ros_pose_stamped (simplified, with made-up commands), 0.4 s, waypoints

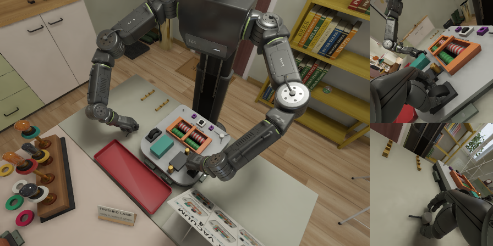R 495 -203 21, -1 0 -100, -63 78 0, 40, tips 12 13 104, 20 65 106, 5 65 105, -8 34 56, -18 32 50. L 536 178 83, 0 1 -100, 21 98 1, 16, tips 14 -24 104, 22 -52 105, 8 -52 105, -9 -36 47, -19 -35 42. Base. Camera 833 251 813, -52 -24 -82, -47 88 4
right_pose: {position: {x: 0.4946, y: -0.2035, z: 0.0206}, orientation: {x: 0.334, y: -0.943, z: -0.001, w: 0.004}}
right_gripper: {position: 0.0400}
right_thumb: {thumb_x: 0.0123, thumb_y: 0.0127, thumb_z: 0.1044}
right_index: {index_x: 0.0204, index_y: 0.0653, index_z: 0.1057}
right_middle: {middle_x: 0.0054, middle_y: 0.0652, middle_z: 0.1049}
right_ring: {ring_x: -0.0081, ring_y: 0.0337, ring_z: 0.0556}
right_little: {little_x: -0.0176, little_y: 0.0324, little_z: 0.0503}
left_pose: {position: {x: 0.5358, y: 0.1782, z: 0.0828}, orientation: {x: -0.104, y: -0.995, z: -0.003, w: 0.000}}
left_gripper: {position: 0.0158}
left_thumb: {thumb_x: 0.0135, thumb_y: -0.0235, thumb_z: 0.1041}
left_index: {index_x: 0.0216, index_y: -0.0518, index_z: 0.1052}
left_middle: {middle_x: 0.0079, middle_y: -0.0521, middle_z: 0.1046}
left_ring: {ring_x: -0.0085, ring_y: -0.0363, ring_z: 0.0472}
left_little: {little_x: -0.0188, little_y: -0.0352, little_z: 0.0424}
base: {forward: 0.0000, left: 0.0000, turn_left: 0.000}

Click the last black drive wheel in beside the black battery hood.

right_pose: {position: {x: 0.4938, y: -0.2033, z: 0.0194}, orientation: {x: 0.334, y: -0.943, z: 0.000, w: 0.004}}
right_gripper: {position: 0.0306}
right_thumb: {thumb_x: 0.0123, thumb_y: 0.0177, thumb_z: 0.1044}
right_index: {index_x: 0.0194, index_y: 0.0593, index_z: 0.1047}
right_middle: {middle_x: 0.0054, middle_y: 0.0602, middle_z: 0.1049}
right_ring: {ring_x: -0.0082, ring_y: 0.0338, ring_z: 0.0556}
right_little: {little_x: -0.0174, little_y: 0.0324, little_z: 0.0503}
left_pose: {position: {x: 0.5349, y: 0.1786, z: 0.0828}, orientation: {x: -0.105, y: -0.994, z: -0.003, w: 0.001}}
left_gripper: {position: 0.0017}
left_thumb: {thumb_x: 0.0145, thumb_y: -0.0345, thumb_z: 0.1006}
left_index: {index_x: 0.0201, index_y: -0.0463, index_z: 0.1037}
left_middle: {middle_x: 0.0064, middle_y: -0.0466, middle_z: 0.1026}
left_ring: {ring_x: -0.0087, ring_y: -0.0355, ring_z: 0.0470}
left_little: {little_x: -0.0186, little_y: -0.0352, little_z: 0.0423}
base: {forward: 0.0000, left: -0.0001, turn_left: 0.000}
